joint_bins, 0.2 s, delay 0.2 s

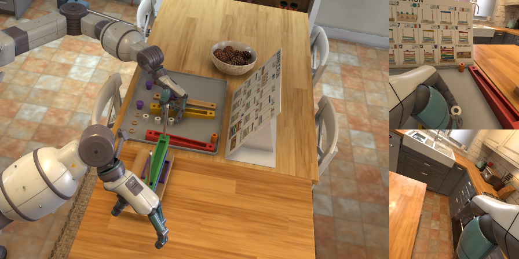R joints 143 65 -73 87 67 -98 43, 777 -553 288, 0 0 -100, 87 -50 0, 119, tips 21 -14 152, 30 130 154, 6 130 155. L joints 121 59 -82 101 85 -45 53, 836 191 22, -2 -57 -82, -100 3 0, 6, tips 22 -39 153, 24 -75 155, 9 -54 84. Torso joints 284. Base. Camera 816 -1384 1345, 6 75 -65, 99 3 12

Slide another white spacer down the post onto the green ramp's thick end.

128 128 128 128 128 128 128 255 128 128 128 128 128 128 128 128 128 137 125 130 131 125 119 141 0 128 131 129 128 125 129 128 127 129 128 128 128 128
